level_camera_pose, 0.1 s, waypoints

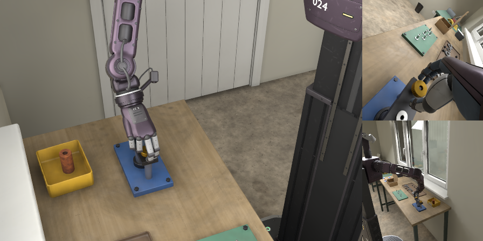R -81 831 857, 0 100 0, 44 -1 -90, 38, tips 13 14 104, 20 64 105, 5 65 105, -8 34 56, -18 33 50. Base. Camera 939, 0 65 76, 100 0 0
R480708464500600500544499410038t500500500i500500500m500500500r500500500l500500500 B500500500

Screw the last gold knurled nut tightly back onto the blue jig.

R480708464500600500544499410033t500506500i500495500m500494500r500500499
